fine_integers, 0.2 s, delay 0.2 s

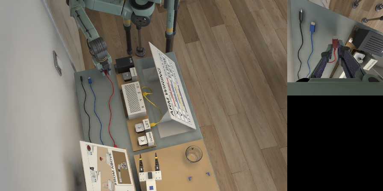R 565 -126 94, 0 0 -100, -72 69 0, 15. Base. Camera 1286 298 1504, -40 -12 -91, -24 97 -2
56517,-12582,9432,12308,-28892,31,1498,0,0,0

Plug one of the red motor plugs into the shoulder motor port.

58767,-5307,16381,18605,-25336,-77,15,-3,1,-4
